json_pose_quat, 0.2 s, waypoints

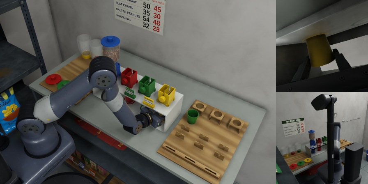R 552 -338 59, 94 -19 -29, 20 98 1, 55. Base. Camera -262 -751 1053, 59 42 -69, 58 -81 1
{"arm": {"position": [0.552, -0.338, 0.059], "rotation": [0.594, 0.083, 0.798, -0.054], "gripper": 0.055}, "base": [0.000, 0.000, 0.000]}

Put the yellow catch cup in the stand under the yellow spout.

{"arm": {"position": [0.552, -0.338, 0.057], "rotation": [0.592, 0.085, 0.800, -0.052], "gripper": 0.066}}
